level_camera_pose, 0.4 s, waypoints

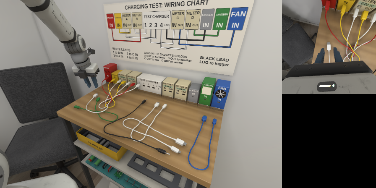R -268 326 681, 5 97 25, 98 0 -21, 30. Base. Camera 398, -2 50 87, 100 5 0
R433581420505597525598500479030 B500500500

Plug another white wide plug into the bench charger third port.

R432596420506597525597500475030
